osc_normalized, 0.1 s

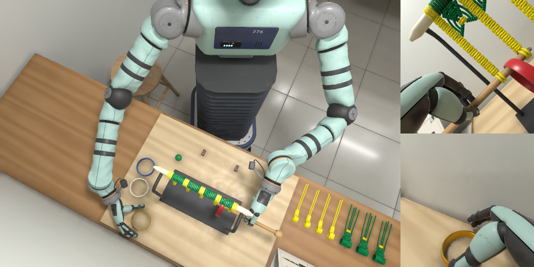R 650 -352 837, 18 73 -66, 98 -18 7, 81, tips 12 -11 103, 18 89 104, 3 89 105. L 638 24 937, 50 -24 -83, -75 36 -56, 7, tips 13 -31 104, 18 -50 106, 4 -51 105. Base. Camera 659 -131 1895, -30 -1 -95, -1 100 0

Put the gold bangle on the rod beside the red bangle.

[0.000, 0.005, -0.020, 0.000, 0.000, 0.000, -1.00, 0.000, 0.000, 0.000, 0.000, 0.000, 0.000, 0.000, 0.000, 0.000, 0.000, 0.000, 0.000, 0.000, 0.000, 0.000, 1.00, 0.000, 0.000, 0.000, 0.000, 0.000, 0.000, 0.000, 0.000, 0.000, 0.000, 0.000, 0.000]
